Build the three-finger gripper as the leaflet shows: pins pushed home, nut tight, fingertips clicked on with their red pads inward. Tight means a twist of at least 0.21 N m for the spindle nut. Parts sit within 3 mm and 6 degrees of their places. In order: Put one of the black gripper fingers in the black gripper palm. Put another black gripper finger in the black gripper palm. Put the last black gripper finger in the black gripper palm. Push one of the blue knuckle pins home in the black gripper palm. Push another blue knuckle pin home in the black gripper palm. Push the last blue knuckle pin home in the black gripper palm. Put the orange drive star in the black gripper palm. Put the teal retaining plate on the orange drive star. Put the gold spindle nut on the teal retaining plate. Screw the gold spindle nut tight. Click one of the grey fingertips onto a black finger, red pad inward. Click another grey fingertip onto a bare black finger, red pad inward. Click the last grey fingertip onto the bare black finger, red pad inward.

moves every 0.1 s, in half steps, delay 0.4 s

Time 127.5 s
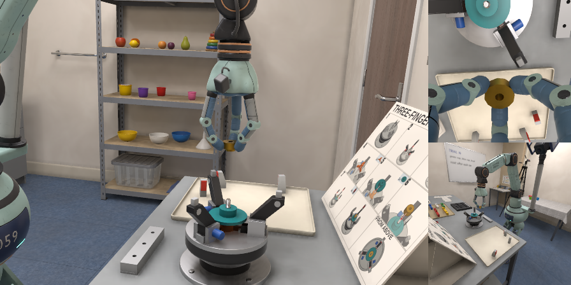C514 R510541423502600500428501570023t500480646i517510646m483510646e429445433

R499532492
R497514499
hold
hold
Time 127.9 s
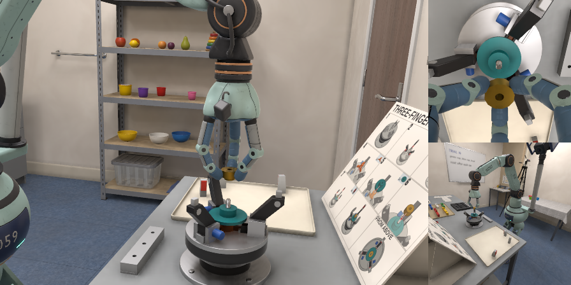C514 R509551406502600500425501566023t500480646i517510646m483510646e433449426

hold
R503500501
R502502499501500502500
R501506497501500504500
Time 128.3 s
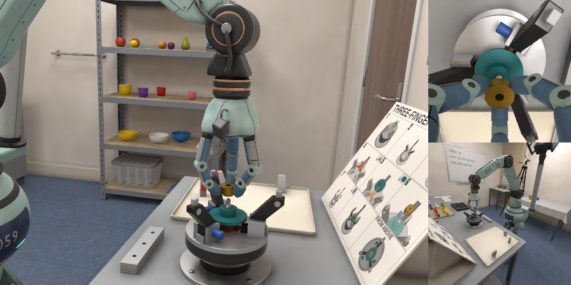C514 R509555405502600500425502566023t500480646i517510646m483510646e435450426

R501508497
R502510499
R500512500
R500512500
R500512500
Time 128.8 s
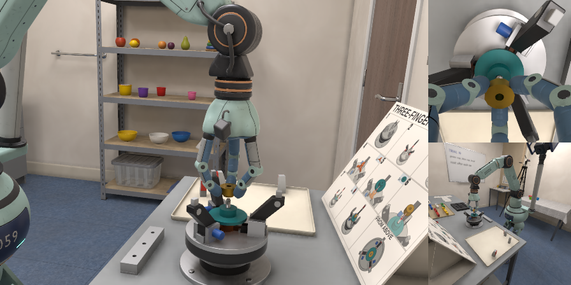C514 R509555405501600500425501566023t500480646i517510646m483510646e436451425

R500510500t500515493i480487488
R500508500
hold
hold
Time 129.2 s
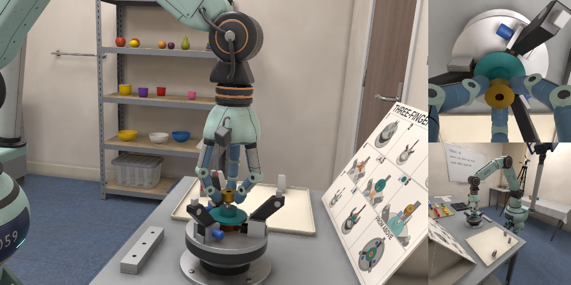C514 R510558405501600500425500566023t500480646i517510646m483510646e437452425

R500500500t500514494i481488489m518489490
R500498500500506500500t500513495i482489490m516489491
R500500500502544499500t500512495i483490491m515490492
R500500500502584499500t500512495i484491491m514491492
R500500500500602500500t500511495m513491493
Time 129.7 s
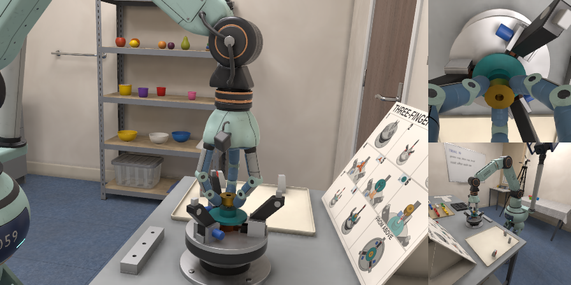C514 R509560405501600500425500566023t500480646i517510646m483510646e437453425

R500500500500604500500i485492492
R500500500500606500500
R500500500500604500500m512491493
R500500500500604500500
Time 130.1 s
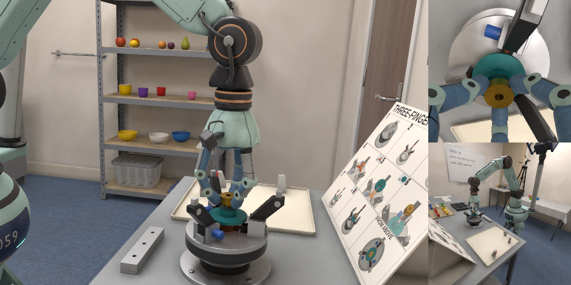C514 R509560405501600501450500587024t500480646i517509646m483510646e437453425

R500500500502604499500
R500500500502606499500
R499500498500604500500
R500500500501606502500i486492493
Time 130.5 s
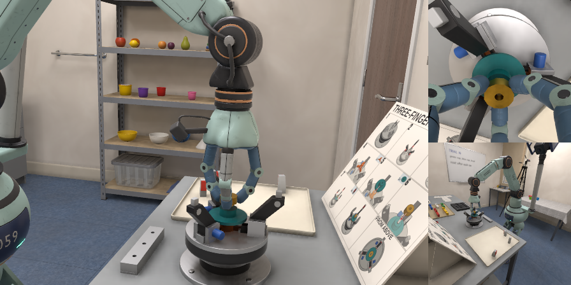C514 R510560405501600500527500596024t500480646i517509646m483510646e437453425

R500500500502606499500
R500500500500604500500
R498500501500604500500t500510496m513492494
R500500500500606500500
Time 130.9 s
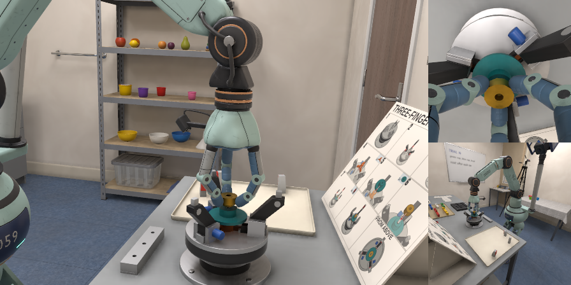C514 R510560405501600500587499549024t500480646i517510646m483510646e437453425

R500500500500604500500
R498500501500606500500
R498500501502604499500
R500500500502604499500
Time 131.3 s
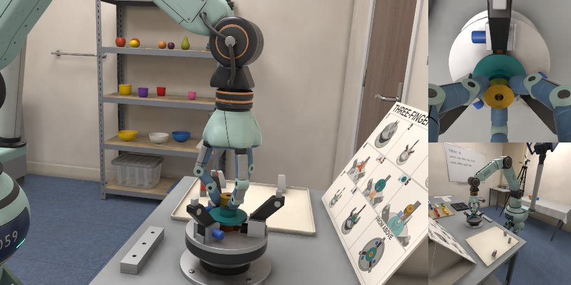C514 R510560405501600500596500471024t500480646i517510646m483510646e437453425

R500500500500606500500
R501500502500604500500
R501500502500606500500
R500500500500606500500
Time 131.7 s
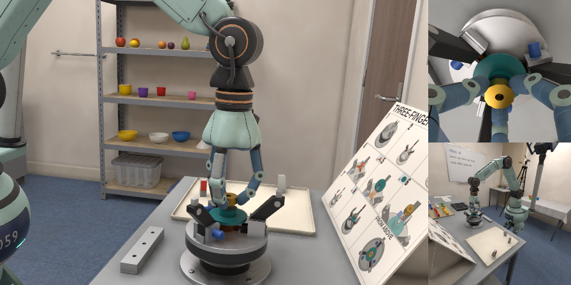C514 R510560405501600500555500417024t500480646i517510647m483510646e437453425

R500500500500604500500i486493493m512490493
R501500502500606500500
R501500502500606500500
R501500502500606500500
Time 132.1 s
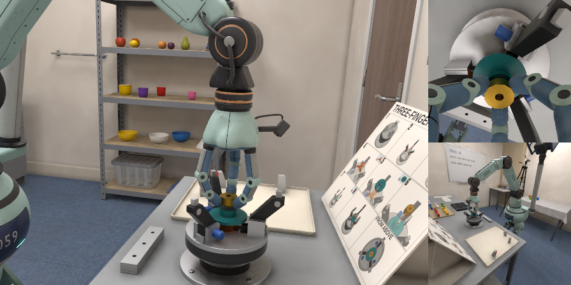C514 R510560405501600501469501405024t500480646i517510647m483510646e437453425

R500502500500600500500t500508497i489494495m509493495
R500502500500564500500t500503499i496498499m503498499
R501500502500526500500t500499500i501501500m499501500
R501500502500504500500t500497500i503502500m497502500
